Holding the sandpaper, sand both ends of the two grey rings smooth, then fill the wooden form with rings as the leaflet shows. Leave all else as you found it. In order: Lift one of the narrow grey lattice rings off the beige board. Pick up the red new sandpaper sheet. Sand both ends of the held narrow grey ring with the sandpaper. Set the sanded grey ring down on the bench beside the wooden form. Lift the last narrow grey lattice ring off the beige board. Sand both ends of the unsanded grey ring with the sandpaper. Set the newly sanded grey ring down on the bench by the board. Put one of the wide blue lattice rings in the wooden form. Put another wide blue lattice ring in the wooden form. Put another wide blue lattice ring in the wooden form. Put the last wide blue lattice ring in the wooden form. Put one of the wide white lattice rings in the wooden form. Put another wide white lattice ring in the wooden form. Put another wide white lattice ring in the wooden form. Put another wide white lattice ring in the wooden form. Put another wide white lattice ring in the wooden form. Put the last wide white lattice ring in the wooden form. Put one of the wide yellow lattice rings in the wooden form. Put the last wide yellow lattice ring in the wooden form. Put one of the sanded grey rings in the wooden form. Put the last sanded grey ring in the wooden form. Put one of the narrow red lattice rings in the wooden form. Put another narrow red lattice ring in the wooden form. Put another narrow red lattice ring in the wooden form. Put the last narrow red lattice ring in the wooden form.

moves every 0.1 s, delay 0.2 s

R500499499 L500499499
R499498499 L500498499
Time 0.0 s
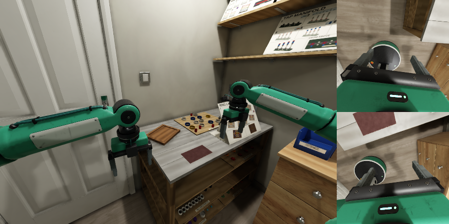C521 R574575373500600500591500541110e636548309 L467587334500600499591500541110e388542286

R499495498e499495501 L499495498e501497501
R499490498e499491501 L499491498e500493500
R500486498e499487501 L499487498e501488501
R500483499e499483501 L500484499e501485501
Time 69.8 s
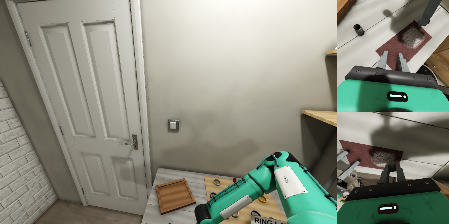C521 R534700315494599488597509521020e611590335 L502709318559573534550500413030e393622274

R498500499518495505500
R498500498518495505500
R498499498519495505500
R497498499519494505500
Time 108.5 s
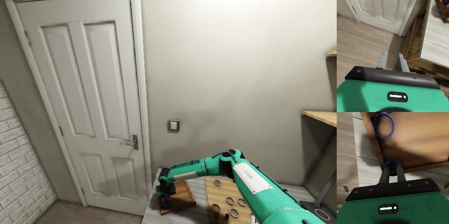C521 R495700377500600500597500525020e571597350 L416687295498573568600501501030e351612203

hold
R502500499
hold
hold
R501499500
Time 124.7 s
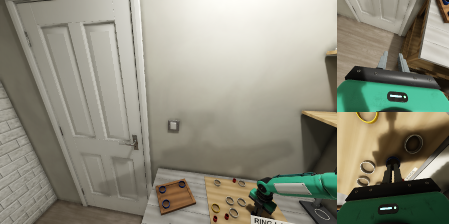C521 R628699361500600500550500413007e642573303 L416687296498573568600502501030e350612203

R500514498
R499515499
R499512499
R500506499
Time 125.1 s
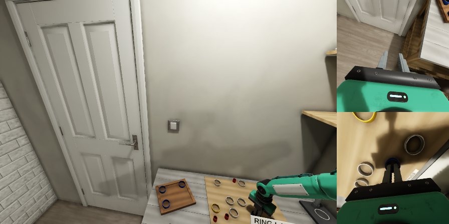C521 R629704361500600500550500413007e640576306 L416687296498573568600502501030e350612203

R500502499500500500517
hold
hold
R500499499
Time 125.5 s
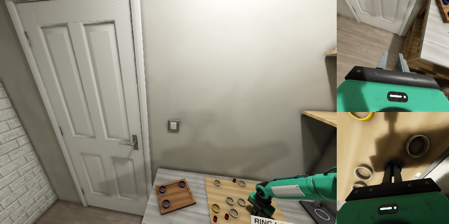C521 R628707361500600500550500413020e639577307 L416687296498573568600502501030e350612203

hold
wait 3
R500491499
R499481499
R494468501
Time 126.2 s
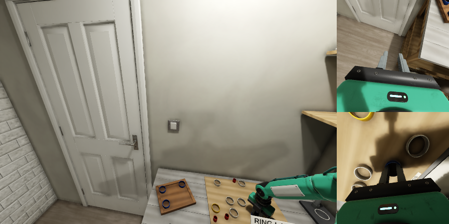C521 R629707361500600499550500413020e639576307 L416687296498573568600502501030e351612203

R486463503500499500500
R471471506500496500500
R456485510500493500500
R448495514500492500500
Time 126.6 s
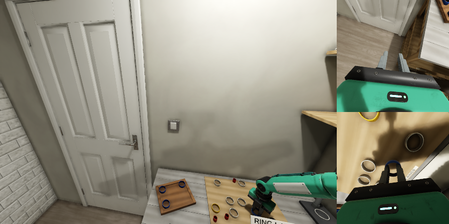C521 R623694363500600500552500414020e643572302 L416687296498573568600502501030e350612204

R447499514500492500500
R448499513500492500500e483509527
R448498512500492500500
R448497513500492500500
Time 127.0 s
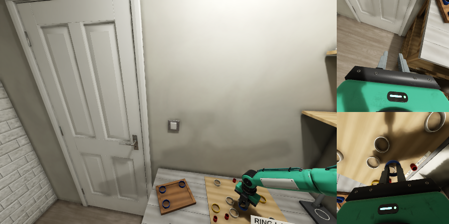C521 R601693368500600499561499421020e638575310 L416687296498574568600502501030e351612203

R448499512500492500500
R448499513500492500500
R448499513500492500500
R448499513500492500500
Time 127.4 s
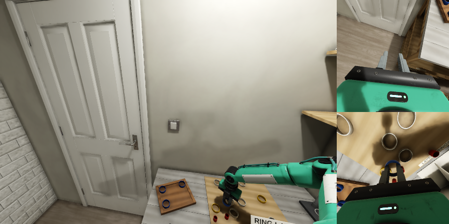C521 R580692374500600499570499429020e629579321 L416687296498573568600502501030e351612203

R448498513501492500500e469507528
R447498512501492501500
R448498513500492500500
R449499512500492500500
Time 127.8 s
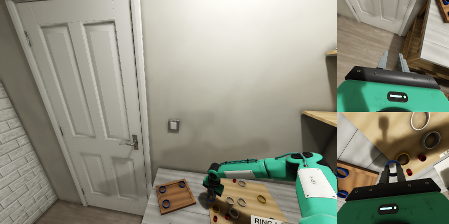C521 R560692379500600500577499436020e616583332 L416687295498573568600502501030e351612203

R449500512500492500500
R455506510500493500500
R464512509500494500500
R479516505e474511510
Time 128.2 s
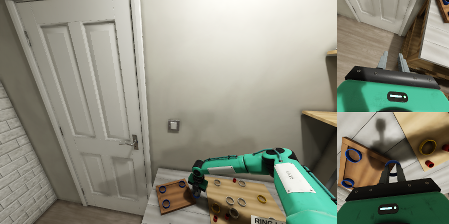C521 R537693385501600499584499446020e602588341 L416687295498573568600502501030e351612203

R491515502501499501500
R498509500
hold
hold
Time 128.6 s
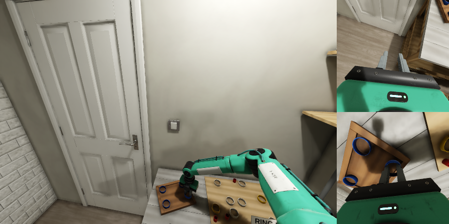C521 R531699387500600499586499449020e595591343 L416687295498573568600501501030e351612203

hold
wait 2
R501499499
R502500498
hold
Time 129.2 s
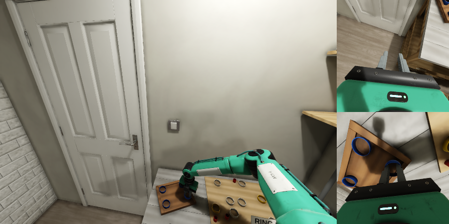C521 R531699387500600500586500449020e595591344 L416687295498573568600502501030e351612203

R501499499
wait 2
R500499499
R499500499
R499501500
R498501500
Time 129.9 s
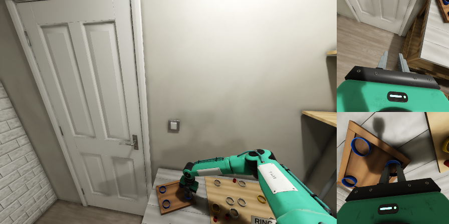C521 R531700387500600500586500449020e595592343 L416687295498573568600502501030e351612203

R498501500
R499502500
R500503500
R500504499
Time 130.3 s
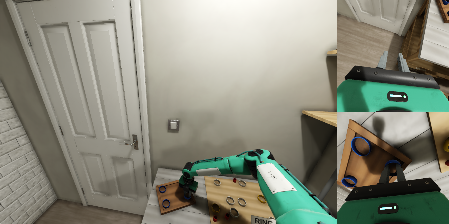C521 R531701387500600500586500449020e594592344 L416687295498573568600502501030e351612203

R500504499
R500504499
R500504499
R501504498
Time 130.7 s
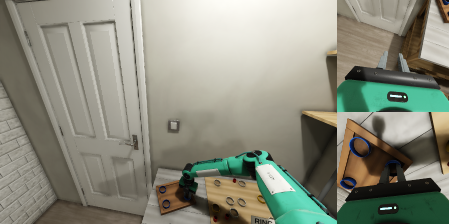C521 R531703387500600500586500449020e593594344 L416687295498573568600502501030e351612203

R502504498
R501503498
R500502499
hold
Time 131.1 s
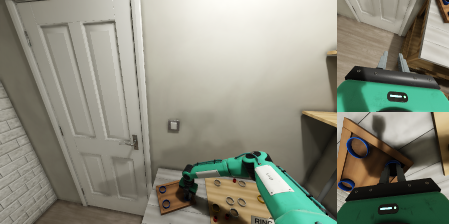C521 R531705387500600500586500449020e593595343 L416687295498573568600502501030e351612203

hold
R501498499500500500496
hold
hold
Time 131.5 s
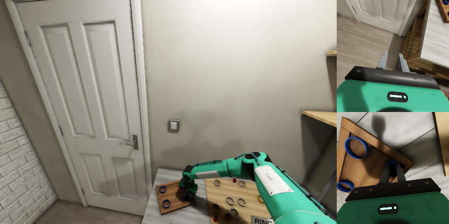C521 R531705387500600500586500449020e593595343 L416687295498573568600502501030e351612203

hold
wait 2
R500491499500500500493
R501482500
R505470502e509483501
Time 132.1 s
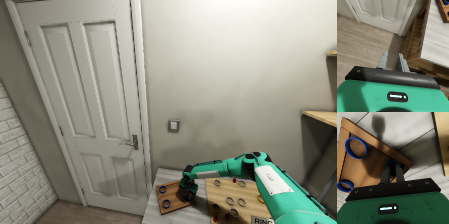C521 R531704387500600499586500449015e593594343 L416687295498573568600502501030e351612203

R512466504500499500500
R526474512500496500500
R540489517500494500500
R547497521500494500500
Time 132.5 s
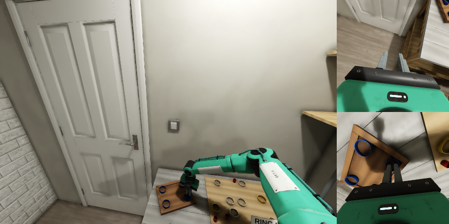C521 R535693389500600500587500450008e600587342 L416687295498573568600501501030e351612203

R548500521500494500500
R548501520500494500500e510498495
R548500521500494500500
R547499522500495500500
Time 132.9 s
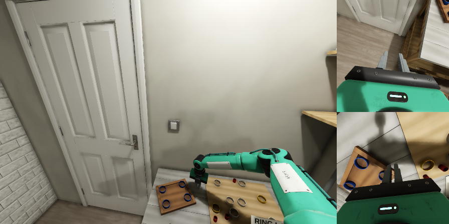C521 R556693398500600500591500459008e606586338 L416687295498573568600502501030e351612203

R548500520500495500500
R548500520500494500500
R547502520500494499500
R541505519501494499500e492509503
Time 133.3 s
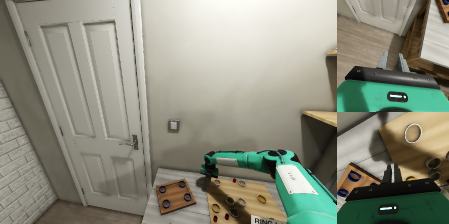C521 R574693407499600499594500466008e609588336 L416687295498573568600502501030e351612203

R535510516501495500500e488512505
R523513510
R510514503
R502508500
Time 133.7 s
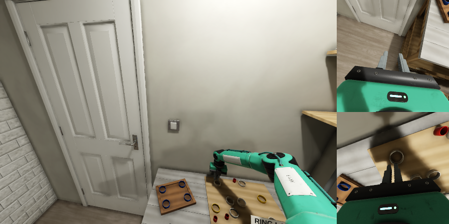C521 R591696415499600499596500473008e606592337 L416687295498573568600502501030e351612203

R500502499500500499500
hold
hold
hold
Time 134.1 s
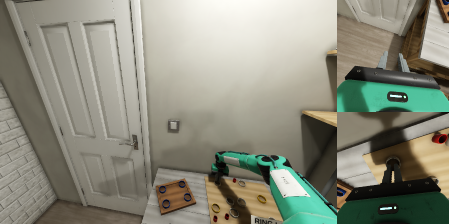C521 R592699415500600499596500473008e604594338 L416687295498573568600502501030e351612203

hold
R499498498
hold
hold
hold
